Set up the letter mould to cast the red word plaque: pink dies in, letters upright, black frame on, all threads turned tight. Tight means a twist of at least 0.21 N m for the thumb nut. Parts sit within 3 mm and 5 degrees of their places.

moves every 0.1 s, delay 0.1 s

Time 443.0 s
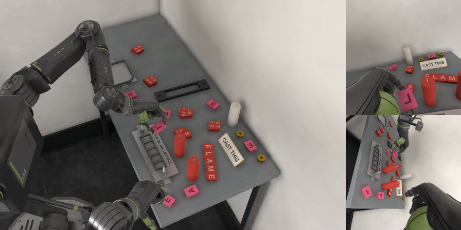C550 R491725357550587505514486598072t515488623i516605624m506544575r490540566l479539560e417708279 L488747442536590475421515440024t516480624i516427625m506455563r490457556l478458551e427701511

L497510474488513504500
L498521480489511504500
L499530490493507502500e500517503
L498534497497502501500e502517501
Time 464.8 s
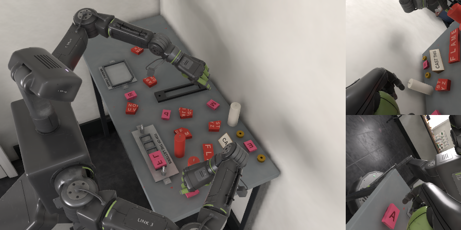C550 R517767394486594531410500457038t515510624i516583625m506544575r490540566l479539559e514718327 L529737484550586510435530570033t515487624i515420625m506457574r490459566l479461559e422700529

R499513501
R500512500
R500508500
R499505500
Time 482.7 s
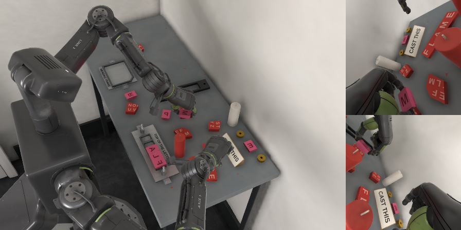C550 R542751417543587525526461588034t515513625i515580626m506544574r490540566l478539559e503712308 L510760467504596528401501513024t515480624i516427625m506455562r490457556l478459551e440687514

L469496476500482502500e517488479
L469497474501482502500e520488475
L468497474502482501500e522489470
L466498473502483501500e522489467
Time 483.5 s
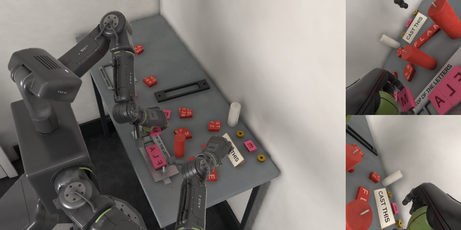C550 R542751417543587525526461588034t515513625i515580626m506544574r490540566l478539559e503713308 L484759447489595530406500466024t515480624i516427625m506455562r490457556l478459551e455680492

L491515494501495501500
L496509498
L498503500500499500500
hold
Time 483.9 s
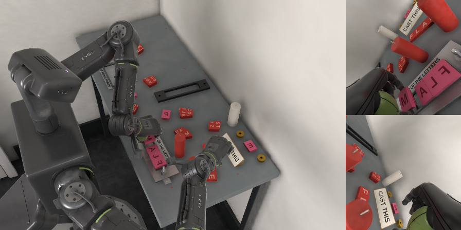C550 R542752417543587525526461588034t515513625i515580626m506544574r490540566l478539559e504713308 L479765443485594530409499458024t515480624i516427625m506455562r490457556l478459551e461683486

L499499500
L499499500
L499502500499500500500
L499506501
L500508501499500500500
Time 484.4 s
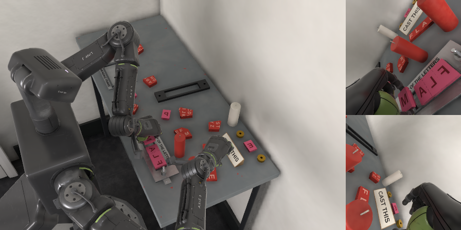C550 R542751417543587525526461588034t515513625i515580626m506544574r490540566l478539559e504713308 L479765443485594530409499458024t515480624i516427625m506455562r490457556l478459551e461684486

L500507501
L499505501
L499503500
L499501499
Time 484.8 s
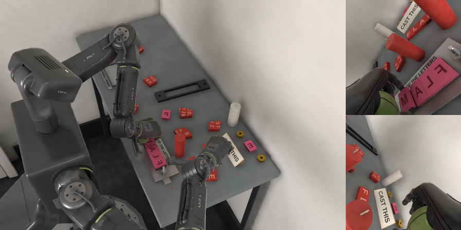C550 R542752417543587525526461588034t515513625i515580626m506544574r490540566l478539559e504713308 L479769443485594529409499457024t515480624i516427625m506455562r490457556l478459551e462686486

L500501499
L499501500
L499502500
L499504500
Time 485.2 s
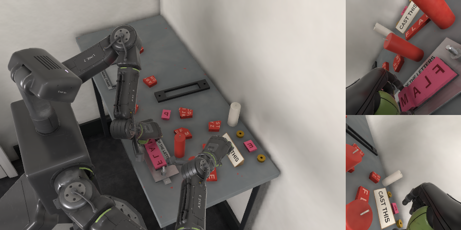C550 R542751417543587525526461588034t515513625i515580626m506544574r490540566l478539559e503713308 L480770443485594529410499457024t515480624i516427625m506455562r490457556l478459551e463687485

L499505500
hold
Lt505478494
hold
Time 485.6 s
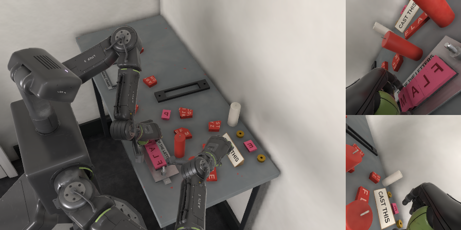C550 R542751417543587525526461588034t515513625i515580626m506544574r490540566l478539559e503713308 L480771443485594529410499457024t514480624i515427625m506455562r490457556l478459551e463688485

hold
L499498499
L499494499
L499490500
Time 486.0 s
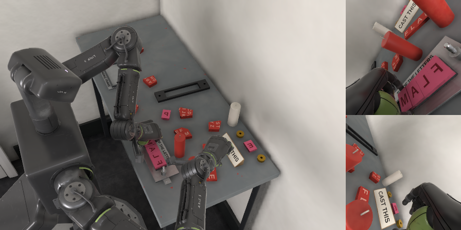C550 R542752417543587525526461588034t515513625i515580626m506544574r490540566l478539559e503713308 L480771443485594529409499458024t515480624i516427625m506455562r490457556l478459551e463687485

L499489500
L499492501
L499497501499500500500
hold
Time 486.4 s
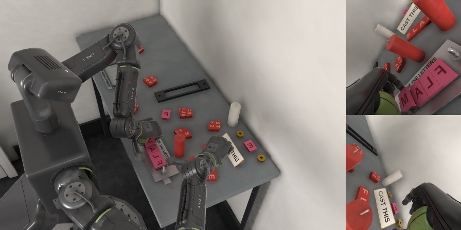C550 R542751417543587525526461588034t515513625i515580626m506544574r490540566l478539559e503713308 L480768443485595529409499458024t517480624i516427625m506455562r490457556l478459551e462685486

Lt500478495
hold
hold
hold
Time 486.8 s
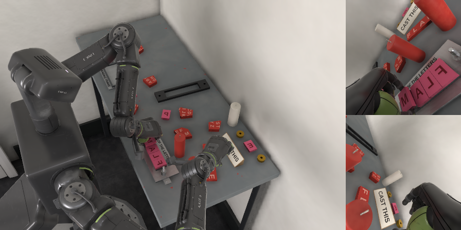C550 R542751417543587525526461588034t515513625i515580626m506544574r490540566l478539559e503713308 L480768443485595528409498458024t517480624i516427625m506455562r490457556l478459551e462686486

L498499501
hold
hold
hold
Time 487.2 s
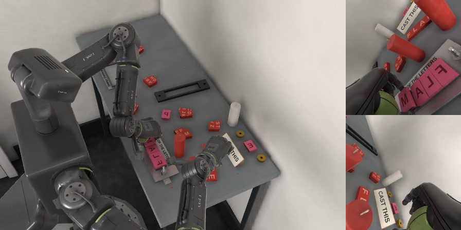C550 R542751417543587525526461588034t515513625i515580626m506544574r490540566l478539559e504713308 L479768443485595528409498458024t516480624i516427625m506455562r490457556l478459551e462686486

L499501501501501500500e500497497
L499503502501502500500
L498503502
L499503501
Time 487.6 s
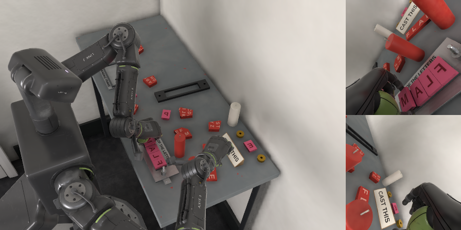C550 R542751417543587525526461588034t515513625i515580626m506544574r490540566l478539559e503713308 L479769443485594530409499459024t516480624i516427625m506455562r490457556l478459551e462685486

hold
L500501499
L499501499
L499502500
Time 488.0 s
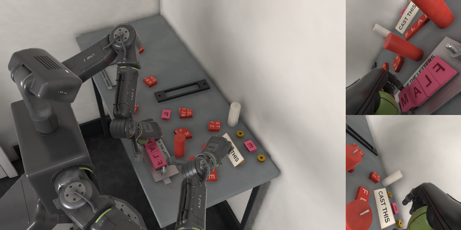C550 R542751417543587525526461588034t515513625i515580626m506544574r490540566l478539559e503713308 L480770443485594530409499459024t516480624i516427625m506455562r490457556l478459551e462686485

L498504501
L498505501
L499503500
hold
